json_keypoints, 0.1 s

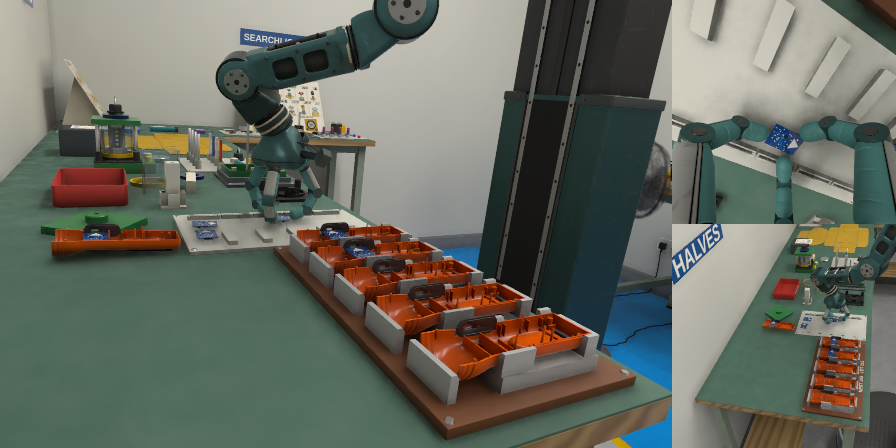R 345 -138 3, 0 0 -100, 100 4 0, 39, tips 0 -28 137, 24 14 137, -24 14 136. Base. Camera 537 634 225, -35 -90 -27, -94 34 8
{"arm": {"points": [344.6, -138.0, 123.3, 315.0, -139.2, 3.3, 374.1, -136.8, 3.3], "thumb": [0.0, -28.0, 137.0], "index": [24.4, 14.1, 136.9], "middle": [-23.9, 13.8, 135.7]}, "base": [0.0, 0.0, 0.000]}

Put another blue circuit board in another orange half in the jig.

{"arm": {"points": [342.2, -136.8, 121.4, 312.3, -137.8, 1.5, 371.9, -135.4, 1.4], "thumb": [0.0, -28.0, 136.9], "index": [24.6, 14.0, 136.8], "middle": [-24.2, 14.4, 136.7]}}
